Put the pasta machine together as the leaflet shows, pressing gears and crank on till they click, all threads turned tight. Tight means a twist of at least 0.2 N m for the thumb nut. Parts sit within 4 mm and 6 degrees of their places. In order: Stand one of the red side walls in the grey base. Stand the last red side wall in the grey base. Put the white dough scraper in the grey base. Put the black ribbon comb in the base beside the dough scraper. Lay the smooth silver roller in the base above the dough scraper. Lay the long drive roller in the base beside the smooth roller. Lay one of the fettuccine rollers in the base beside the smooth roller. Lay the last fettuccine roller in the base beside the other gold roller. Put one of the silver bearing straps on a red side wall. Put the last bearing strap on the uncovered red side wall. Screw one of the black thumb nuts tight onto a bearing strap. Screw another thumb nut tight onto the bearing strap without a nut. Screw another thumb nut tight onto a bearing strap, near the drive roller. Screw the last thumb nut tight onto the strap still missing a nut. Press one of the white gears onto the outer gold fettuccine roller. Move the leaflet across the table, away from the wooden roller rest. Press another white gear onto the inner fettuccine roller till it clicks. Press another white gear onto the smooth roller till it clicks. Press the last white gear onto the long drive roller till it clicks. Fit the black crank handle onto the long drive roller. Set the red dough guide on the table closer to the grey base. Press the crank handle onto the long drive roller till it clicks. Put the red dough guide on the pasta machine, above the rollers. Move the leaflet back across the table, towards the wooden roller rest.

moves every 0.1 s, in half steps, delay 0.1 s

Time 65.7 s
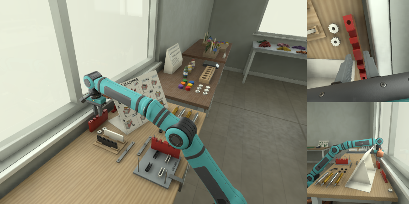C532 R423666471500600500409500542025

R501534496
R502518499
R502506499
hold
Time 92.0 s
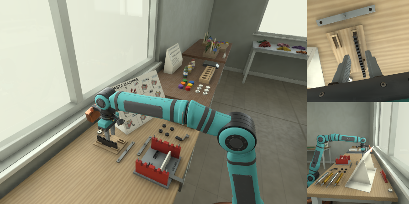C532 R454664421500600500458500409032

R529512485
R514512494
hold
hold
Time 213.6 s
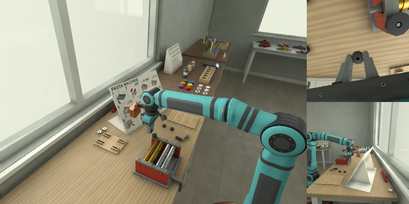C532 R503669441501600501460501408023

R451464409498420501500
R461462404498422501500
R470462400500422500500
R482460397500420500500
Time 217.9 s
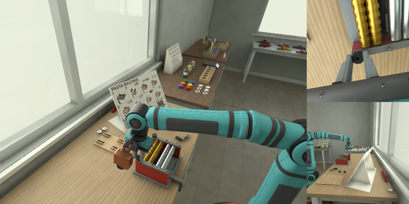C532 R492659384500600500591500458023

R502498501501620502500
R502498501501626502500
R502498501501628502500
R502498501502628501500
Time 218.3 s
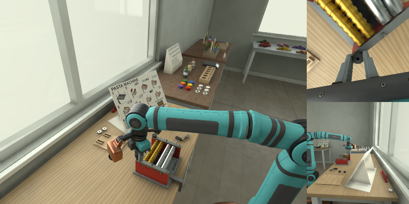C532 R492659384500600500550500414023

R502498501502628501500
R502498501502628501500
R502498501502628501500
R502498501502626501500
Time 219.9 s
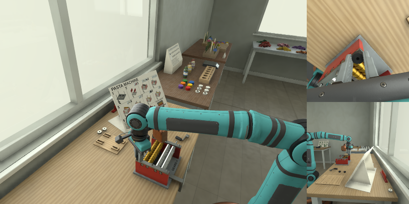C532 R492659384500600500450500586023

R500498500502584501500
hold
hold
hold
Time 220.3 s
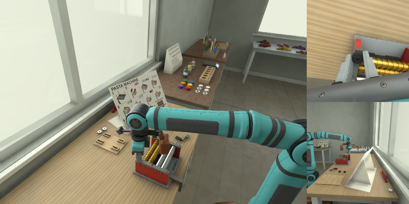C532 R492659384500600500504500600023

hold
R502498501500500500500
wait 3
R500498500502482501511
R500498500502462501500
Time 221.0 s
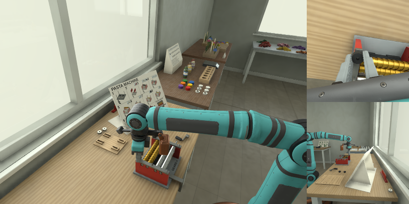C532 R492659384500600500505500600023

R500498500500426500500
R502498499500398500500
R502498499500380500500
R502498499500374500500
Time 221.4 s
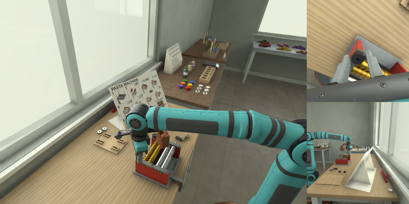C532 R492659384500600501459500591034

R502496501500372500500
R502496501500372500500
R502496501500372500500
R502498499500374500500
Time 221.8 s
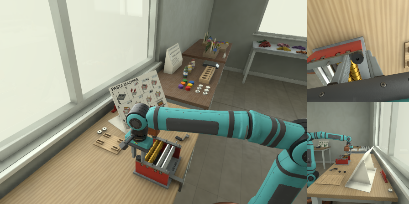C532 R492659384500600500407500536034

R502498499500374500500
R502498499500374500500
R502498501500372500500
R502498501500372500500
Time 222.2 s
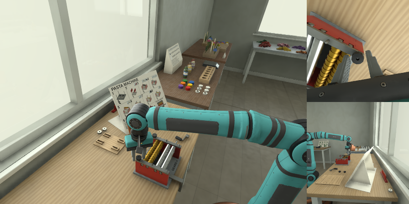C532 R492659384500600500408500460034

R502498501500372500500
R502498499500374500500
R502498499500374500500
R502498501500374500500
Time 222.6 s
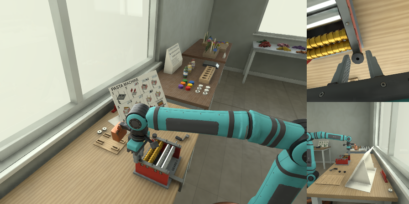C532 R492659384500600500464501407034

R502498501500372500500
R502498501500372500500
R502498501500372500500
R502496501500374500500
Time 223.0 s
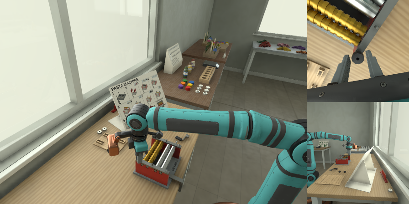C532 R492659384500600501540501408034

R502496501499374498500
R502496499499374498500
R502498499499372498500
R502498501500372500500
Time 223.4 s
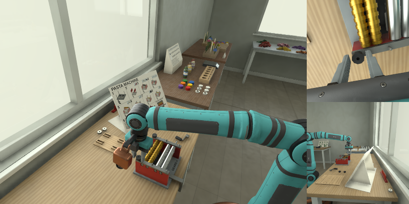C532 R492659384500600501593500463034

R502498501500372500500
R502498501500374500500
R502498499501374498500
R502498499501380498500
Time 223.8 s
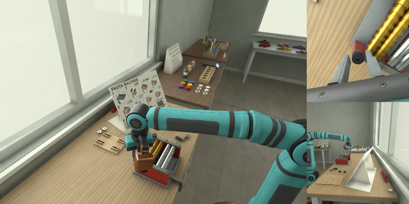C532 R492659384500600501592500540034

R502498499501414498500
R502498501500456500466
R502498501500486500500
R502498501500504500500
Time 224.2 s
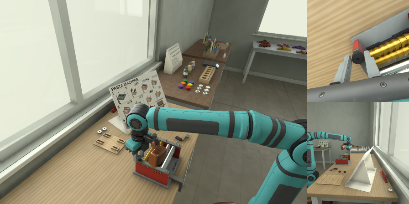C532 R492659384500600501563500578024

R502498501500544500500
R502498501500588500500
R502498501499620502500
R502498501499630502500
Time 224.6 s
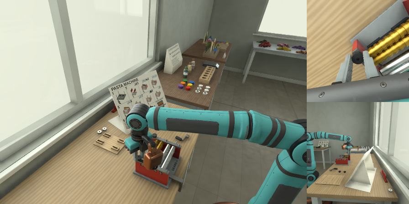C532 R492659384500600501584499554023

R502498501499630502500
R502498499499632502500
R501498498501632502500
R501498498501632502500
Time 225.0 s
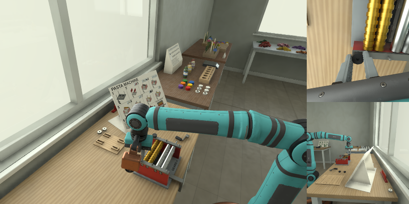C532 R492659384500600500597500477023

R500498500501630502500
R500498500501630502500
R500498500501630502500
R500498500501632502500
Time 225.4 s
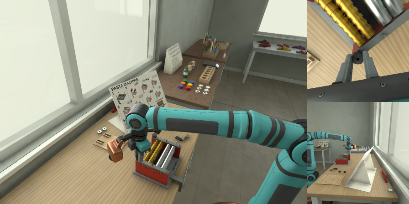C532 R492659384501600500551500414023

R500498500501632502500
R500498500501632502500
R500498500501630502500
R500498500503630503500
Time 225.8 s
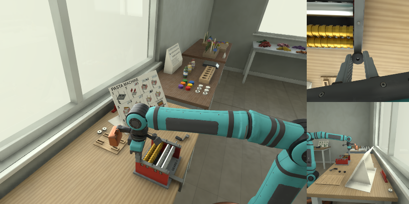C532 R492659384501600499473500404023

R500498500504632501500
R500498500502632501500
R500498500502632501500
R500498500502630501500
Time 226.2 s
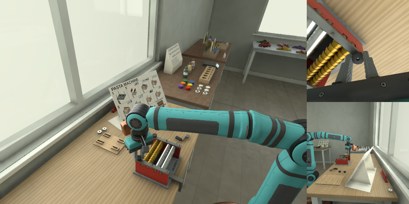C532 R492659384500600500412500453023

R502498501502630501500
R502498501502632501500
R502498501502632501500
R502498501502632501500
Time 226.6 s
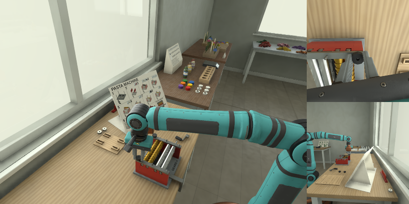C532 R492659384500600500405500532023

R502498501500630500500
R502498501500630500500
R502498501500632500500
R502498501500624500500
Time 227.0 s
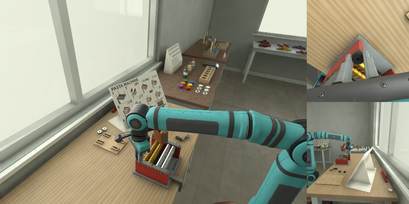C532 R492659384500600500457500590023

R502498501500586500500
R502498501500544500500
hold
hold
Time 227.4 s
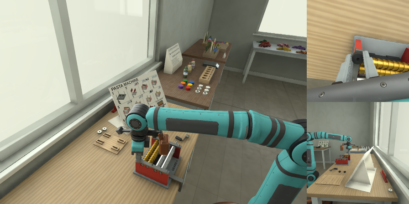C532 R492659384500600500504500600023

hold
R502498501502482501511
R502498501500462500500
R502498501500426500500
R502496499500398500500
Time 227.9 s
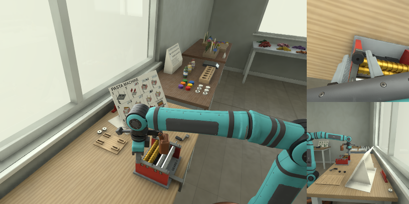C532 R492660384500600501496499600034

R502496499500380500500
R502496499500374500500
R502498501500374500500
R502498501500372500500
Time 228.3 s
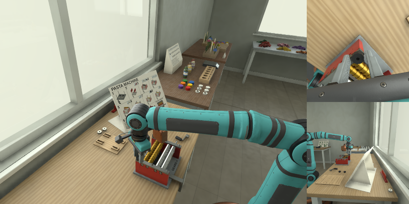C532 R492659384500600500435500576034

R502498499500372500500
R502498499500372500500
R502498499500374500500
R502498501500374500500
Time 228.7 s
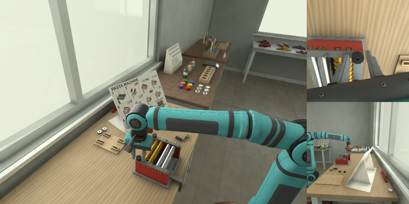C532 R492659384500600500400500507034

R502498501500374500500
R502498501500372500500
R502498501500372500500
R502498499500372500500
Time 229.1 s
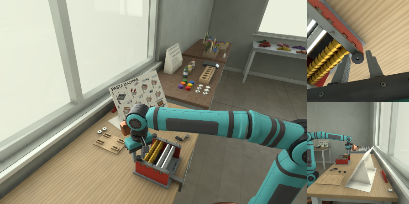C532 R492659384500600500424501435034

R502498499500374500500
R502498499500374500500
R502496501500374500500
R502496501498372499500
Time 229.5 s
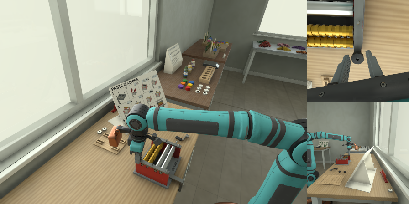C532 R492660384500600501492501400034

R502498501498372499500
R502498501498372499500
R502498501500374500500
R502496501500374500500
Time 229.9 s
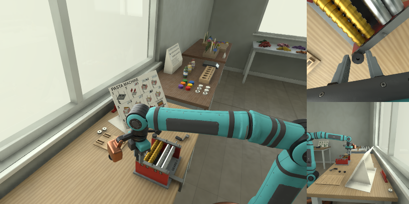C532 R492660384500600500565500424034

R502498499501374498500
R502498499501372498500
R502498499501372498500
R502498501500372500500
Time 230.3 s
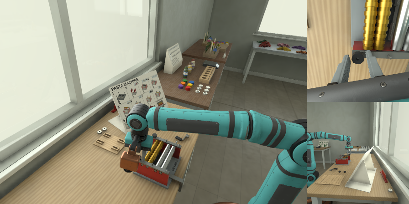C532 R492659384500600501600500492034

R502498501498374499500
R502498501501380498500
R500498500501416498500
R501498498501456498466
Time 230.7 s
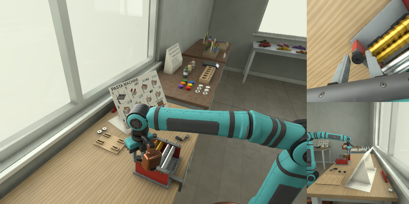C532 R492659384500600500577500564034

R502498501500486500500
R502498501500504500500
R502498499500544500500
R502498499500588500500
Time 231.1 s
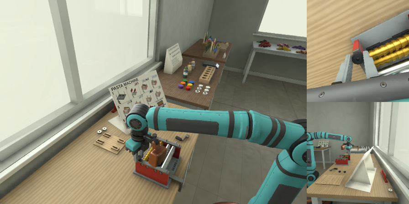C532 R492659384500600501563500578024

R502498499499620502500
R502498499499630502500
R502498499499630502500
R502498501499630502500
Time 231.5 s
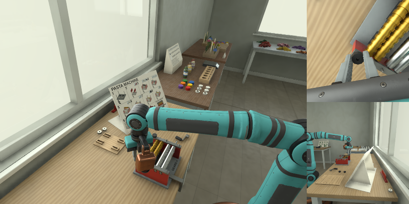C532 R492659384500600500596500527023

R502498501501630502500
R500498500501632502500
R500498500501632502500
R500498500501632502500
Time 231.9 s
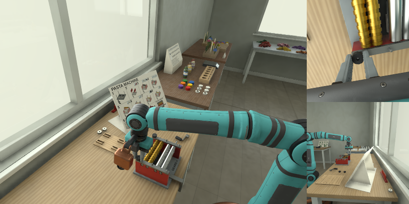C532 R492660384500600500586500449023

R500498500501630502500
R500498500501630502500
R500498500501630502500
R500498500501632502500
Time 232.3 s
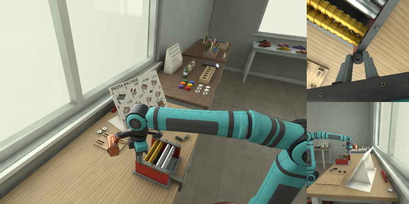C532 R492660384501600500523500403023

R500498500501632502500
R500498500501632502500
R502498501502630501500
R502498501502630501500
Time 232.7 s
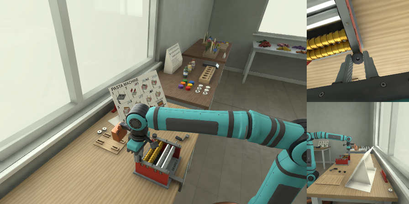C532 R492660384500600500445500416023

R502498501502632501500
R502498501502632501500
R502498501502632501500
R502498501502630501500
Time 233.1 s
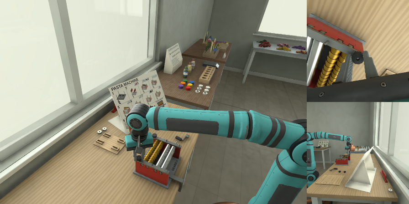C532 R492660384500600500402500482023

R502498501502630501500
R502498501502632501500
R502498501500632500500
R502498501500632500500
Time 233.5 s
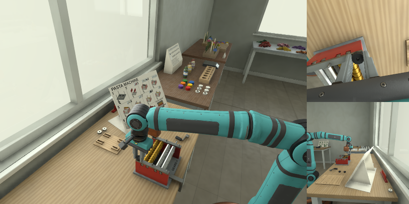C532 R492660384500600500419500558023

R502498501500630500500
R502498501500624500500
R502498501500586500500
R502498501500544500500
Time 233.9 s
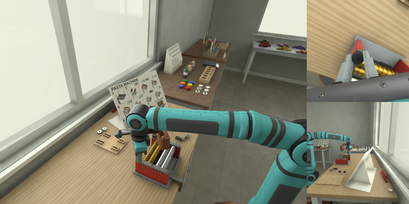C532 R492660384500600500485500599023

hold
hold
hold
R502498501500482500511
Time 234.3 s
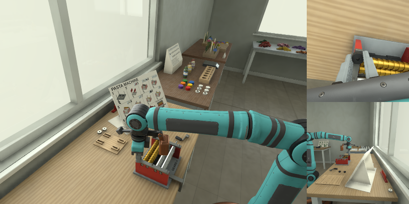C532 R492660384500600500504500600023

R502498501500462500500
R502498501500426500500
R502496499500400500500
R502496499500380500500
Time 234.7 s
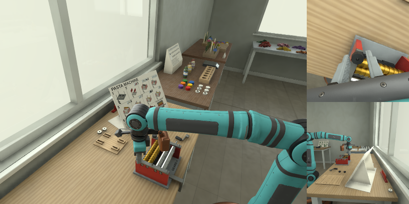C532 R492660384500600500476500597034

R502498499500374500500
R502498501500372500500
R502498501500372500500
R502498501500372500500
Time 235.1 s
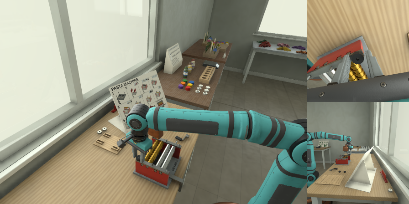C532 R492660384500600500415500553034

R502498499500374500500
R502498499500374500500
R502498499500374500500
R502498501500372500500
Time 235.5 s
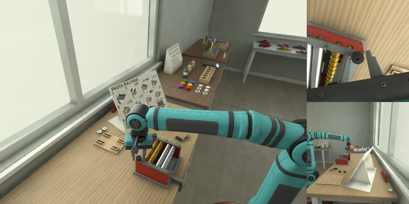C532 R492660384500600500402500478034

R502498501500372500500
R502496501500372500500
R502496499500374500500
R502496499500374500500
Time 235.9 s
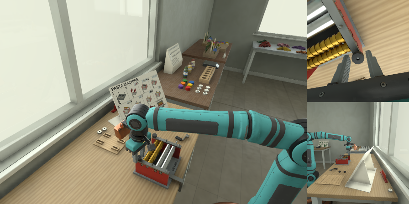C532 R492660384500600501447501415034

R502498501500374500500
R502498501500372500500
R502498501498372499500
R502498499498372499500
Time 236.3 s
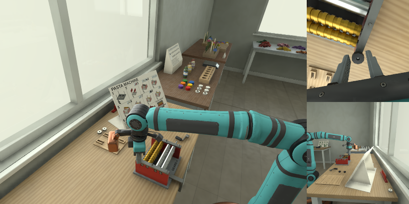C532 R492660384500600501522501402034

R502498501498374499500
R502498501500374500500
R502498501500374500500
R502498499501372498500
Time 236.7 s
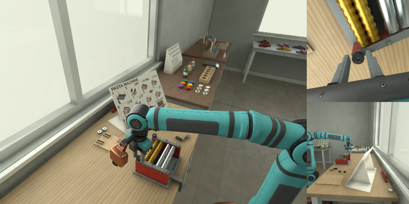C532 R492660384500600501584501446034

R501498498501372498500
R500498500501372498500
R502498501500374500500
R502498501499374498500
